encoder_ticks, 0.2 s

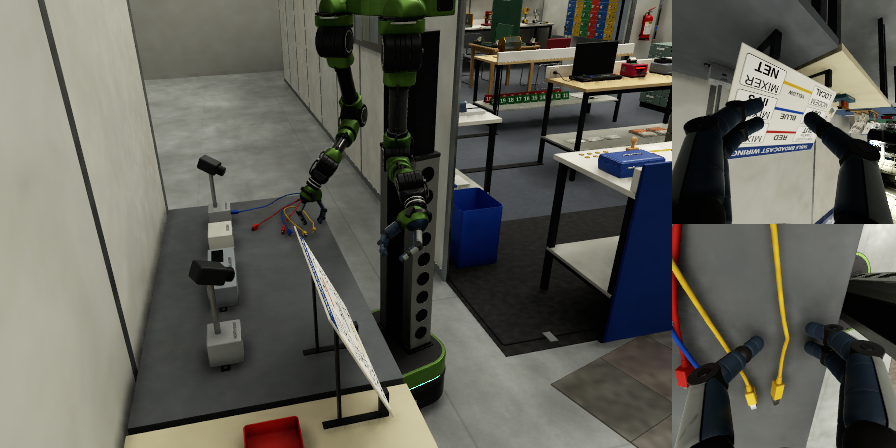R joints -40 -36 110 -39 -51 -112, 249 -151 17, 1 0 -100, -99 16 -1, 45, tips 0 -31 145, 12 31 146, -12 30 146. L joints 62 -18 119 -8 -37 -106, 346 588 230, 76 31 -57, -37 93 0, 44, tips 0 31 145, 12 -30 146, -12 -30 147. Torso joints 816. Base. Camera 1042 1612 899, -41 -81 -42, -88 47 -3
1598,1636,3298,1609,1465,769,45,0,-31,145,12,31,146,-12,30,146,2758,1843,3402,1961,1625,844,44,0,31,145,12,-30,146,-12,-30,147,816,0,0,2048

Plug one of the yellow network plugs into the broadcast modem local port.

1597,1628,3330,1620,1446,751,44,0,-31,145,12,30,146,-12,30,147,2758,1843,3402,1961,1625,844,44,0,31,145,12,-30,146,-12,-30,147,816,0,0,2048
